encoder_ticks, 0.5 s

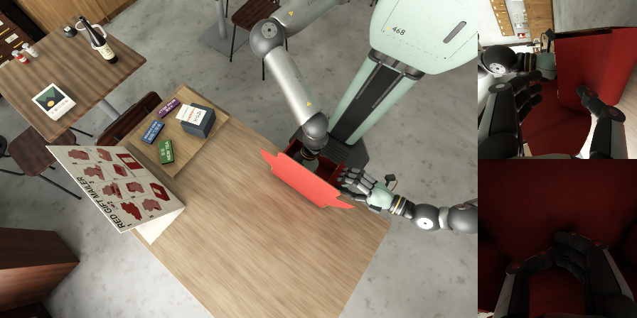R joints 82 21 -108 95 -57 -22 69, 545 -35 23, 26 12 -96, -3 99 12, 0, tips 0 -4 136, 23 5 141, 0 8 143, -23 3 141. L joints 41 55 -58 98 -40 31 29, 513 92 147, 7 -94 -33, 14 34 -93, 58, tips 0 42 146, 23 -33 146, 0 -33 147, -23 -33 147. Torso joints 769. Base. Camera 865 -20 894, -24 -28 -93, -64 77 -6
2980,2288,814,3131,1396,1803,2837,0,0,-4,136,23,5,141,0,8,143,-23,3,141,2512,2675,1383,3164,1594,2401,2382,58,0,42,146,23,-33,146,0,-33,147,-23,-33,147,769,0,0,2048

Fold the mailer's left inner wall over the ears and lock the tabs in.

2963,2307,813,3132,1438,1807,2802,19,0,-19,145,23,17,147,0,18,147,-23,17,147,2478,2691,1379,3159,1627,2430,2328,53,0,37,145,23,-33,147,0,-33,147,-23,-33,147,769,0,0,2048
